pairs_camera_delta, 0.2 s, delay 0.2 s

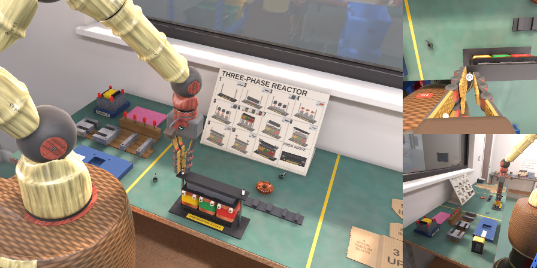R -53 94 1137, -5 82 56, 91 28 -32, 12. Base. Camera 878, 6 -83 -56

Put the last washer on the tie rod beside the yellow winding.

position x=+0 y=+9 z=+6 grip=-12 | base forward=+0 left=+0 turn_left=+0.0
